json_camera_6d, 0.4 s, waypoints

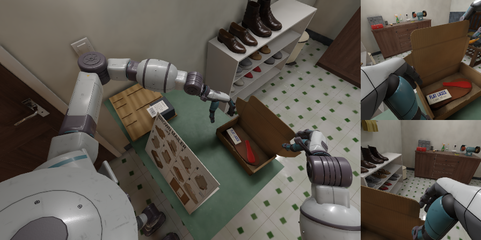R 471 90 716, -13 11 99, 85 -51 17, 49, tips 21 24 153, 30 93 154, 6 93 154. L 224 -22 902, 23 80 56, -93 36 -13, 85, tips 22 1 153, 30 -105 155, 6 -104 154. Base. Camera 1735, -7 -50 -86
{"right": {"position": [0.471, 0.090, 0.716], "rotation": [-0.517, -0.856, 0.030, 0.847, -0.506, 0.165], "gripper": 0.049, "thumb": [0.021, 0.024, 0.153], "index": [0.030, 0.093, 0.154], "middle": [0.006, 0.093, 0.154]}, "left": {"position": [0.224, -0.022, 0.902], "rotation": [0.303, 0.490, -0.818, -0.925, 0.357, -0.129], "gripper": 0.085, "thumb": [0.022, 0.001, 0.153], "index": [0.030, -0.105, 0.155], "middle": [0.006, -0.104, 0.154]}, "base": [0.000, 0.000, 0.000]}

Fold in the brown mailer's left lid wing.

{"right": {"position": [0.453, 0.066, 0.736], "rotation": [-0.526, -0.840, 0.132, 0.847, -0.506, 0.162], "gripper": 0.042, "thumb": [0.022, 0.027, 0.153], "index": [0.030, 0.090, 0.154], "middle": [0.006, 0.090, 0.154]}, "left": {"position": [0.217, -0.059, 0.914], "rotation": [0.302, 0.365, -0.881, -0.912, 0.381, -0.155], "gripper": 0.059, "thumb": [0.022, -0.016, 0.153], "index": [0.030, -0.095, 0.155], "middle": [0.006, -0.094, 0.154]}, "base": [0.000, 0.000, 0.000]}
